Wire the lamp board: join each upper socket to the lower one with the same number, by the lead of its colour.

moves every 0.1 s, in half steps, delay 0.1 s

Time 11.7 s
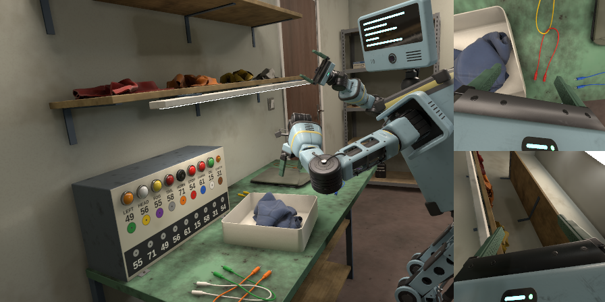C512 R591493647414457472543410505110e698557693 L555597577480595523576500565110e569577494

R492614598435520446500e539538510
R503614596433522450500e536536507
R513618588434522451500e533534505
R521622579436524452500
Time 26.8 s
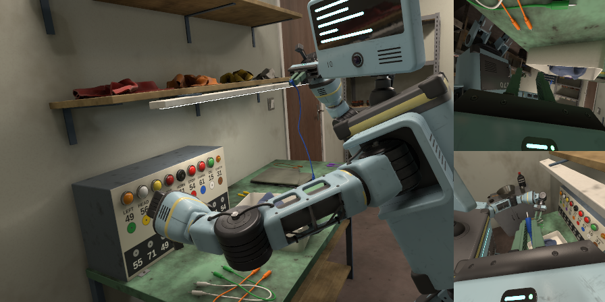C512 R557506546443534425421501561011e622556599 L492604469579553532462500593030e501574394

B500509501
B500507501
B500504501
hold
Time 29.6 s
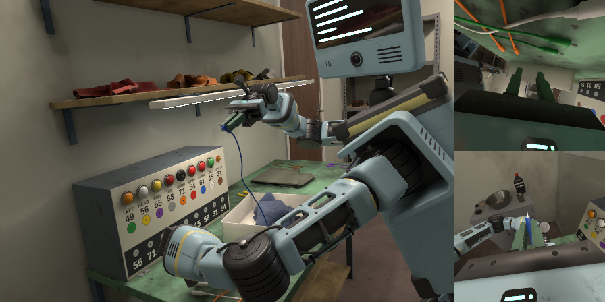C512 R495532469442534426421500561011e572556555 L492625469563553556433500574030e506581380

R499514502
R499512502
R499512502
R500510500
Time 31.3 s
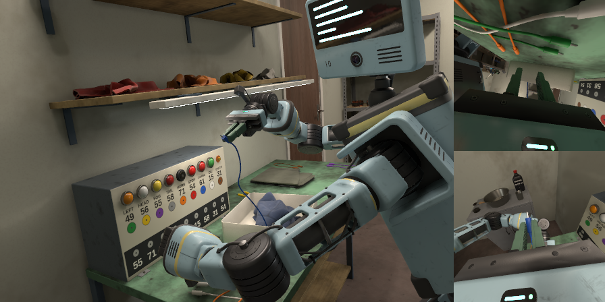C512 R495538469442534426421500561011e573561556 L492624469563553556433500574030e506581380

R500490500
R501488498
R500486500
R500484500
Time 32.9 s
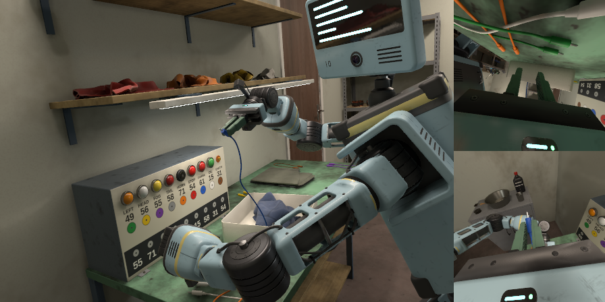C512 R495534469442534426421500561011e572558555 L492624469563553556433500574030e506581380

R499514502
R500510500
hold
R500502500
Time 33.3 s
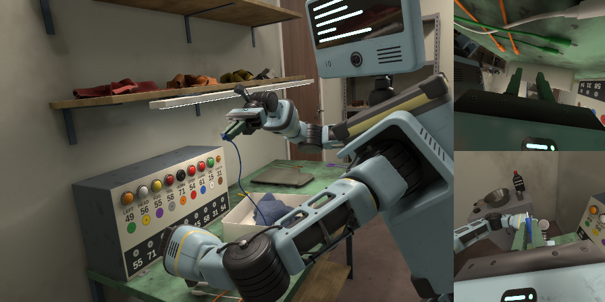C512 R495537469442534426421500561011e572560556 L492624469563553556433500574030e506581380

hold
hold
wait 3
R500496500
R500492500
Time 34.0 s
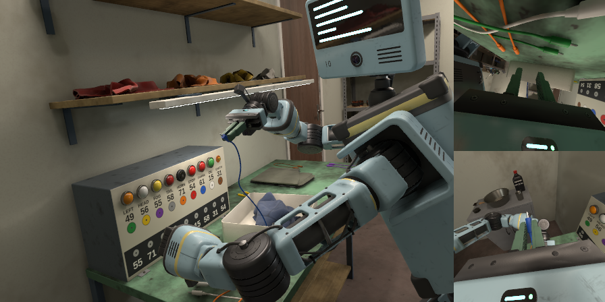C512 R495537469442534426421500561011e572560556 L492624469563553556433500574030e506581380

R501488498
R501488498
R500486500
R499486502
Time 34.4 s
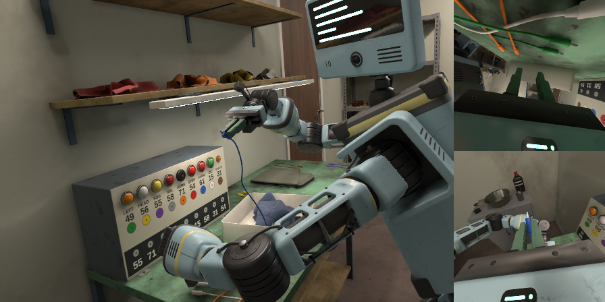C512 R495535469442534426421500561011e572559555 L492624469563553556433500574030e506581380

R500486500
R500486500
R500488500
R500492500
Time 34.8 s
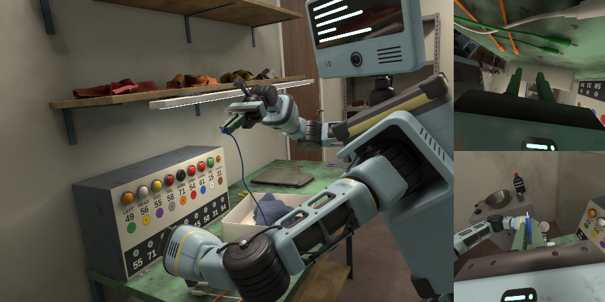C512 R495532469442534426421500561011e572557555 L492624469563553556433500574030e506581380

R500496500
hold
R500504500
R500508500
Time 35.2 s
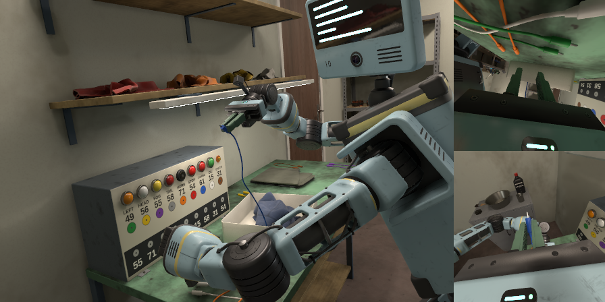C512 R495532469442534426421500561011e572557555 L492624469563553556433500574030e506581380

R500512500
R500514500
R500516500e504506508
R500516500
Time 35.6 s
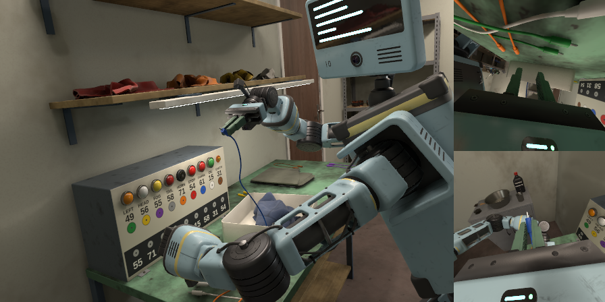C512 R495534469442534426421500561011e572558555 L492624469563553556433500574030e506581380

R502514501
R500510500
R500506500
hold
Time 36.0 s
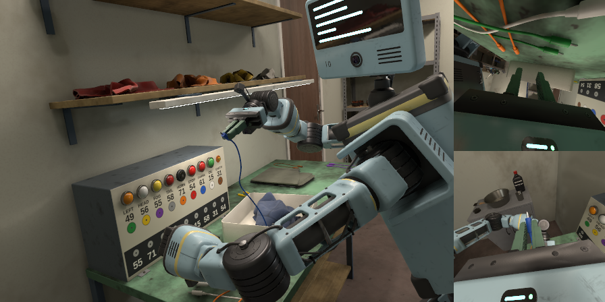C512 R495537469442534426421500562011e572559556 L492624469563553556433500574030e506581380

hold
R500500500
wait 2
R504490505
R509476511
R515458520
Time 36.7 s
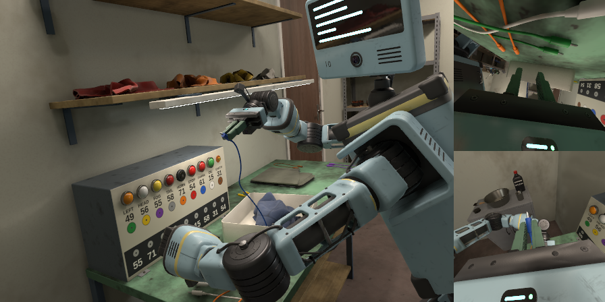C512 R495535470442534426421500562011e573558557 L492624469563553557433500574030e506581380

R520442528
R524432533
R527428535
R526432532
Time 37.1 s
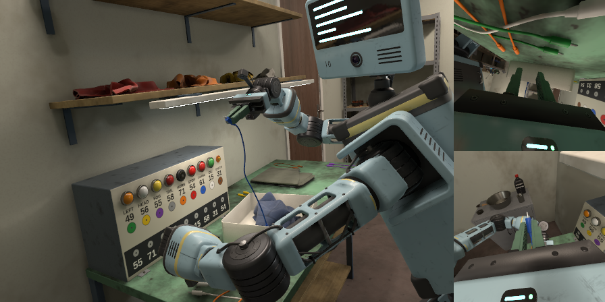C512 R500523476442534426421500562011e575551560 L492624469563553557433500574030e506581380

R523438530
R516452523
R510468514
R498486499
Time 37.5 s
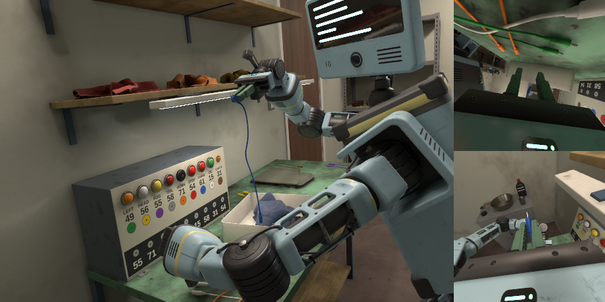C512 R504511481442534426421500562011e576546562 L492624469563553557433500574030e506581380

R489494488
R483500482
R482500480
R483500482
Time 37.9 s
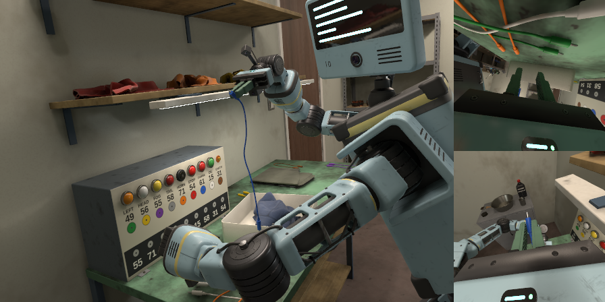C512 R502510479442534426421500561011e574544558 L492624469563553556433500574030e506581380

R483500482
R482500483e495488487
R483500482
R485500483
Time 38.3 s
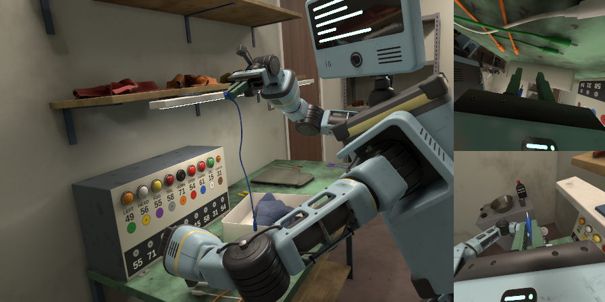C512 R498509476442534426421500562011e573541555 L492624469563553557433500574030e506581380

R484502484
R483500482
R485502483
R491510489
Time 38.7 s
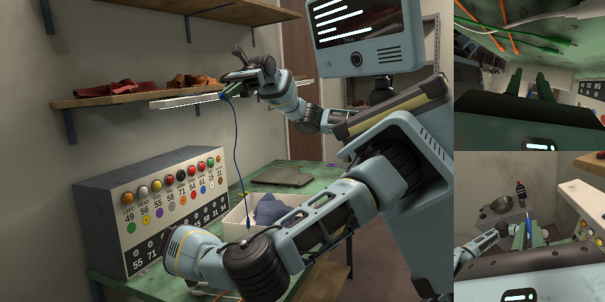C512 R495510472442534426421500561011e571541551 L492624469563553556433500574030e506581380

R497520498
R499534502
R499548502
R500556500
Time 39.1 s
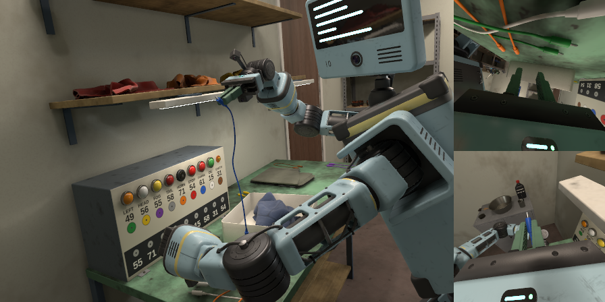C512 R494515471442534426421500562011e571546552 L492624469563553556433500574030e506581380

R500558500
R500554500
R502548501
R503534499
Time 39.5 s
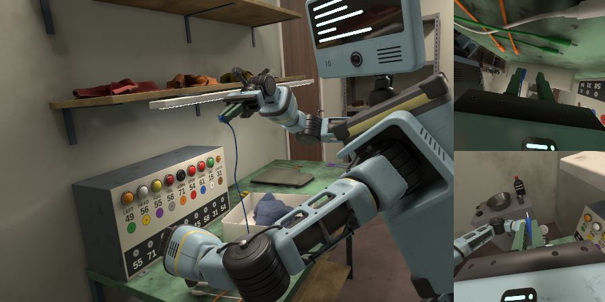C512 R494527471442534426421500562011e572554555 L492624469563553556433500574030e506581380

R500524500
R500518500
R499516502
R500514500
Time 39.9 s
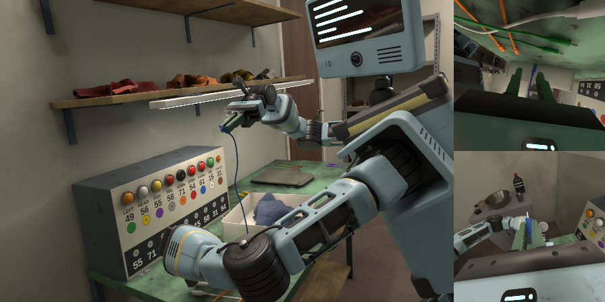C512 R494533471442534426421500561011e572558555 L492624469563553557433500574030e506581380

R500514500
R500514500e503502507
R500512500
R500510500
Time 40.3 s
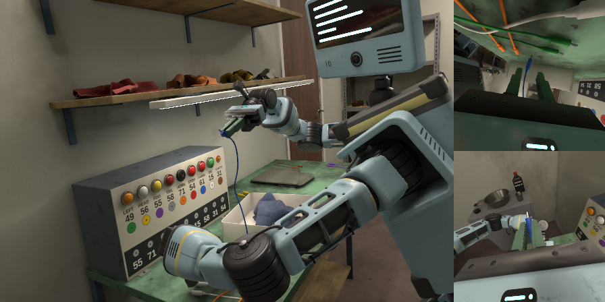C512 R494535471442534426421500562011e573559556 L492625469563553556433500574030e506581380

R500510500
R500512500
R500510500
hold
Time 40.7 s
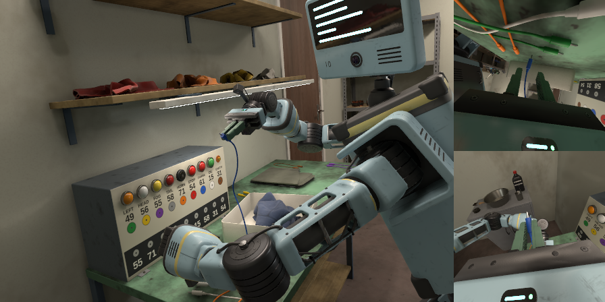C512 R494538471442534426421500561011e573560557 L492624469563553556433500574030e506581380

R500502500
hold
hold
hold
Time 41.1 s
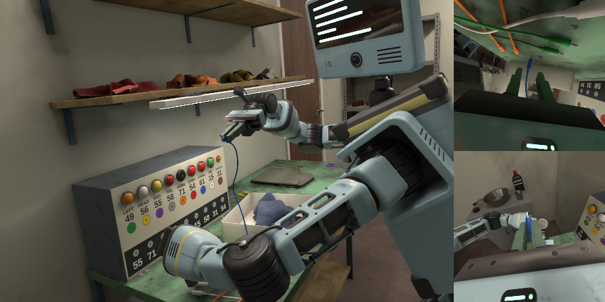C512 R494538471442534426421500561011e573561557 L492624469563553556433500574030e506581380

L508506510502500501504
L518512520501500503500
L525520527499500504500
L528524531500500507500
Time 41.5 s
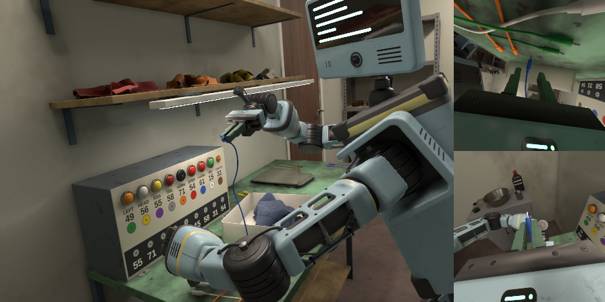C512 R494538471442534426421500561011e573561557 L494626472562554557433499574034e506583381

L529526532501500506500e500506507
L530524530501500506500
L525518527501500506500
L521512522
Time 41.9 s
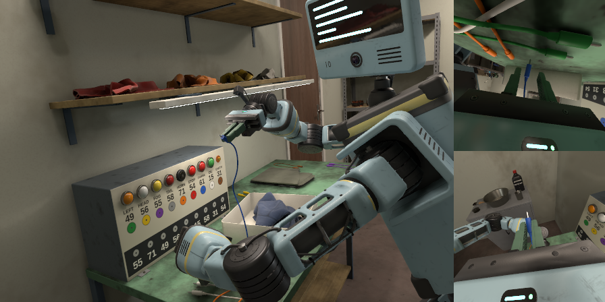C512 R494538471442534426421500561011e573561557 L501631479560556557433496574034e506585383

L513504513
L509500508
L505500503
hold
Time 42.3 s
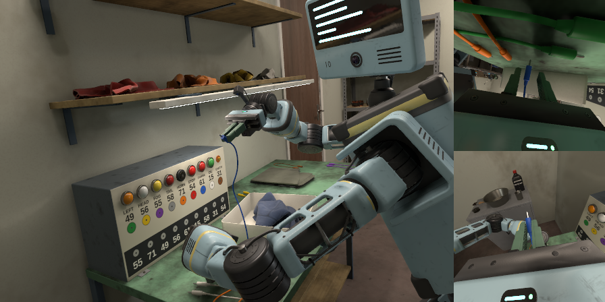C512 R494538471442534426421500561011e573561557 L503632481559557557433495574034e506585383

hold
L500500500500500500466
hold
hold
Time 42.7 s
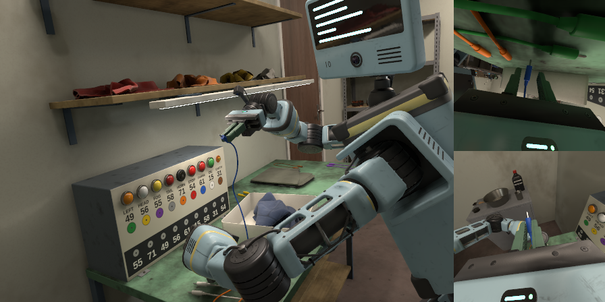C512 R494538471442534426421500561011e573561557 L503632482559557557433495574026e506585383

hold
hold
hold
R498508513501506498500 L500484500
R495522533505514496500 L498464499
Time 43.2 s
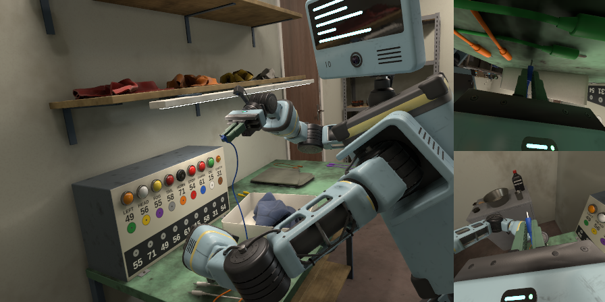C512 R494538471442534426421500561011e573561557 L503632482559557557433495574010e506585383

R492542562508528491500 L497434501
R489558587512542486500 L499414502499500502500
R490570604513550485500 L501404503497504505500
R493576614512552482500 L499408502492510509500
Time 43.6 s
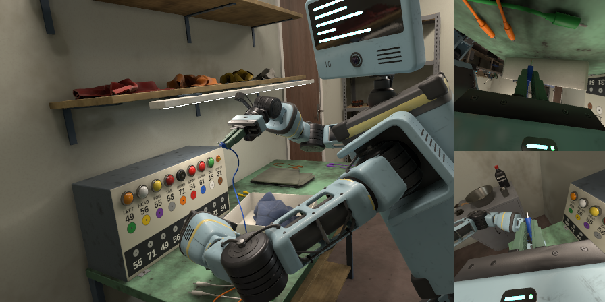C512 R493547483431542441435500576011e577561564 L503620482559557557433495574010e504581381

R497580619512554479500 L494418506484520520500e471448536
R501578619510554478500 L490432508476532532500
R509576619506554477500 L482456512470542545500
R511576619503556478500e528508526 L473484515470546552500
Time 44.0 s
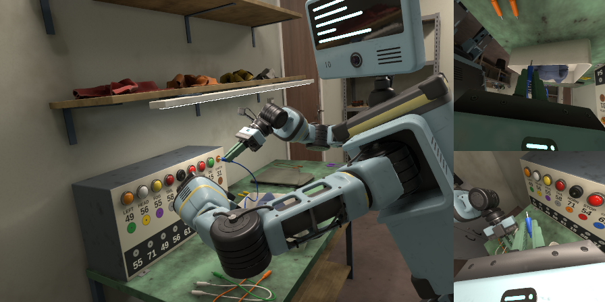C512 R492565511421558479474500597011e586565574 L502601483555575537449495586010e497568393

R515576617503556478500 L465506520474548557500
R519576614501554477500 L460518524480548559500
R524578611497554476500 L455522530486550560500
R526574607494554477500 L451516540492550562500
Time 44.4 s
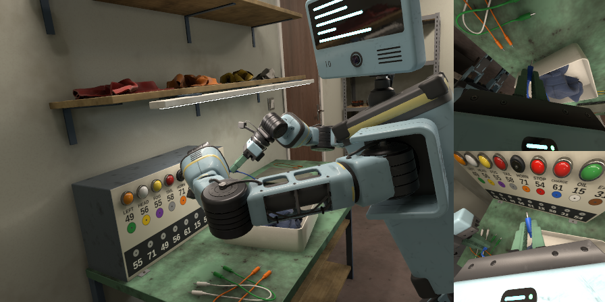C512 R496582537430570510515500599011e591568578 L494602487525597507484497599010e494560410

R526568597495550479500e513512509 L450510548499550562500
R525560584493546481500e512510508 L449506557505550561500
R519546561495534487500e508510503 L446508570511550558500e501488530
R513528538496522492500 L443514580517548557500e503498524
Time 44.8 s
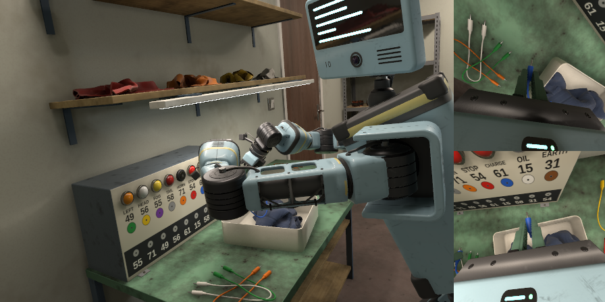C512 R502596556448580529549500587011e594571580 L483605498481598505522499597010e495557420

R506512516 L443528584520544550500e504516519
R502504504 L445544581519538540500e504528522
L451554566515526527500
R498498499500500500500 L457556549512516515500
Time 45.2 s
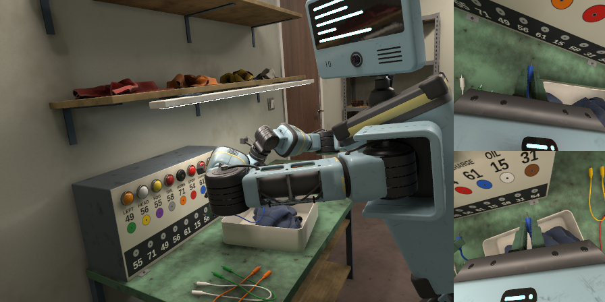C512 R504598560452582531554500584011e595572580 L471611516455585526551500586010e496561425

L465554530
L473546518502502501500
L483532510
L488520507
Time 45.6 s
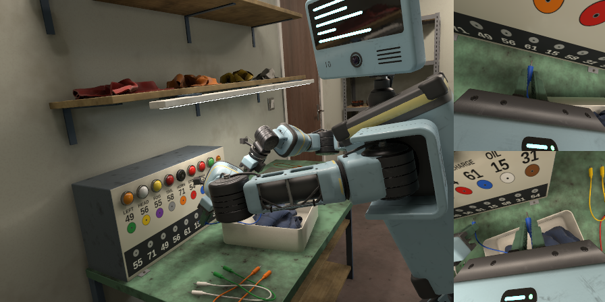C512 R503598560452582531554500584011e594572580 L465620522452582531555500584010e497566428

L492510504
L493506503
L496502502
hold
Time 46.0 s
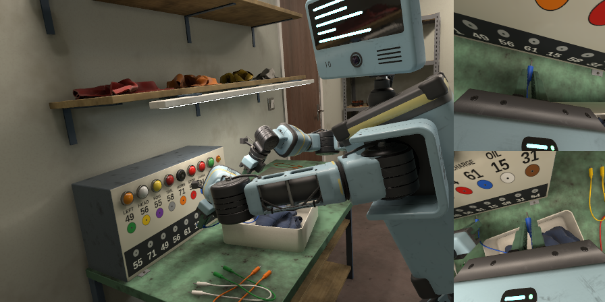C512 R503598560452582531554500584011e594572580 L462623523452582531555500584010e498567430

hold
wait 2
L498498499
L496494499
L493490500
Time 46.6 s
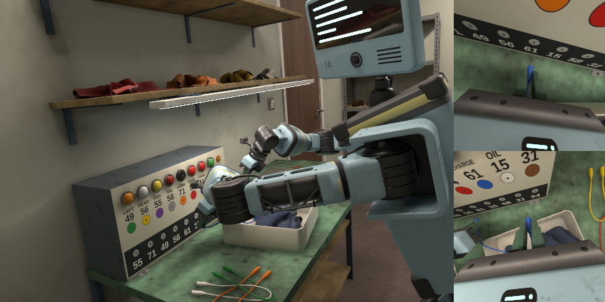C512 R503598560452582531554500584011e594572580 L462623523452582531555500584010e498567430

L493490500
L492492502
L491496503
L491500506
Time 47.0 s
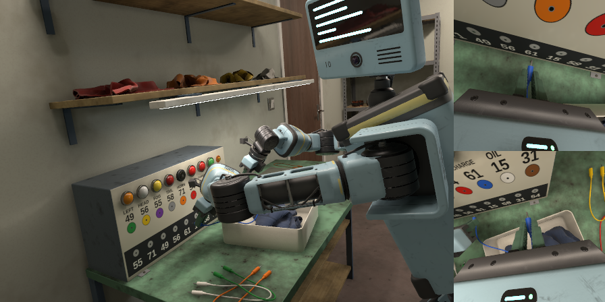C512 R503598560452582531554500584011e594572580 L460621523452582531555500584010e498566430

L493500507
L493500507
L491500506
L491500506
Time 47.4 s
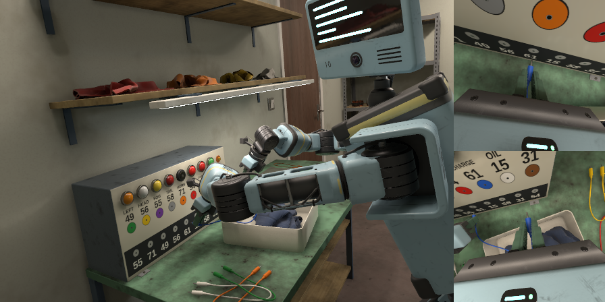C512 R503598560452582531554500584011e594572580 L459621525452582531555500584010e498567432

L491500506
L491500506
L491500506
L491500506
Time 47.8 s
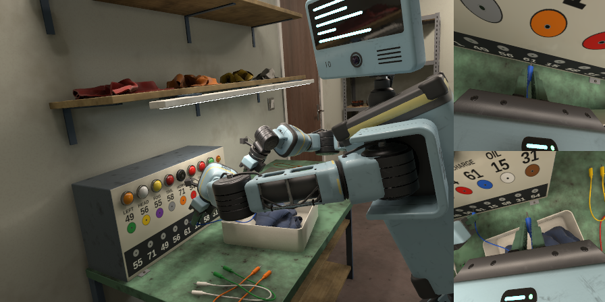C512 R503598560452582531554500584011e594572580 L457621526452582531555500584010e499567434

L491500506
L492500504
L492500504
L489500505
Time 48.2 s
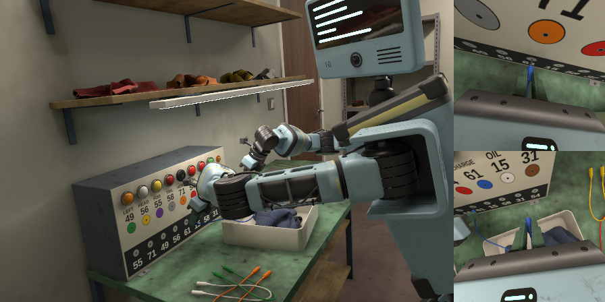C512 R503598560452582531554500584011e594572580 L455621527452582531555500584010e499567435

L491500506
L492500509
L490500508
L490500508e503494509
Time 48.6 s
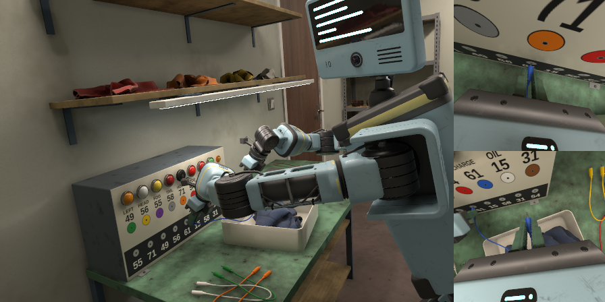C512 R503598559452582531554500584011e594572580 L453621528452582531554500584010e500567437

L489502509e503494509
L486502510
L485502512
L485500512
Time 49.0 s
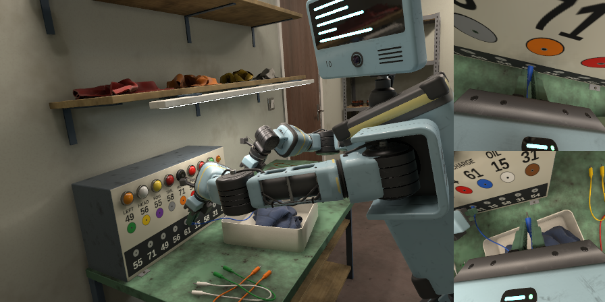C512 R504598559452582531554500584011e594572580 L452621529453583530554500584010e500566439

L482500512
R498502503 L478500514
L476500518
R495504504 L496502502503500502500
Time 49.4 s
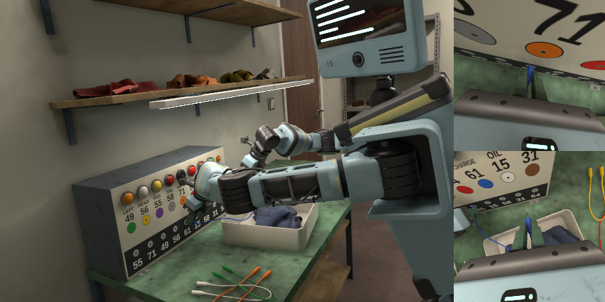C512 R504598559451582531554500584011e595572580 L452621529454584529554500584011e501566440

hold
hold
hold
hold
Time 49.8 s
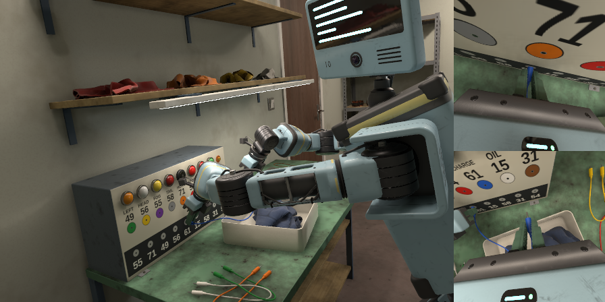C512 R503598560452582531554500584011e594572580 L452621529453583531554500584010e500566439

hold
L501500503503500502500
L503500499
hold
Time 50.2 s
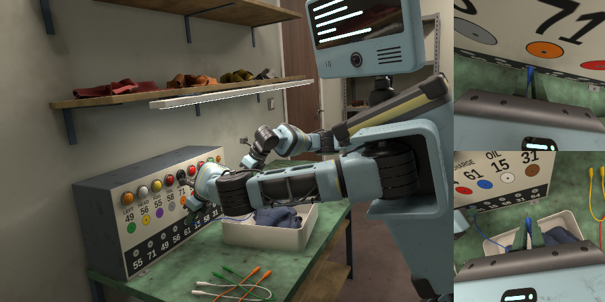C512 R503598560452582531554500584011e594572580 L452621529452582532554499584010e500567438

hold
hold
L503500499498500499517
hold
hold
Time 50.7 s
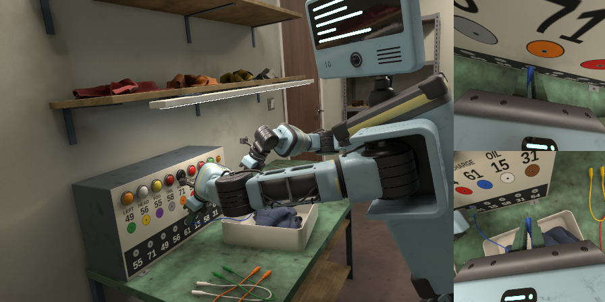C512 R503598560452582531554500584011e595571580 L452621529452582531554500584024e500566438

L500500500
hold
hold
R500484500 L509490494
R499468497 L521478487
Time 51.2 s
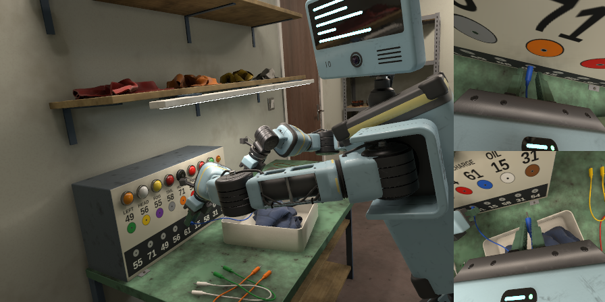C512 R503598560452582531554500584011e594571580 L452621529453582531554500584027e500566438

R490458486 L533458472
R476460472 L546446457
R452480450 L548438443502500501500e481466429
R431508438500502500500 L544436431e482462423
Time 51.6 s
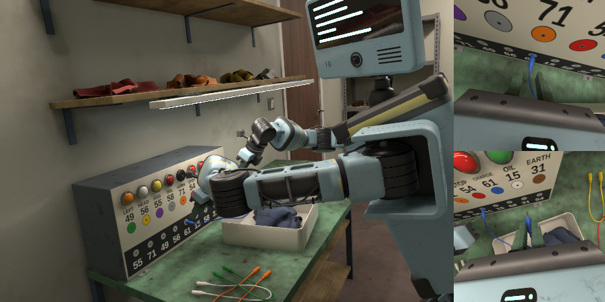C512 R500589556452582531554500584011e591568577 L461612522452582531554500584027e497563430

R418528447 L539436420
R419536467 L537438414498500499500
R434532494500500500500 L533438419
R453530512 L532448428498500499503
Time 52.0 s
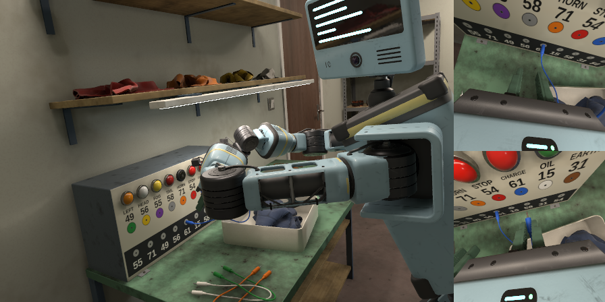C512 R483595546452582531555500583011e578567563 L469598505452582532555500584027e494556412

R470522516 L523460448
R482514512 L514478468
R489506509 L505490486500500500500
R491502506 L501496496
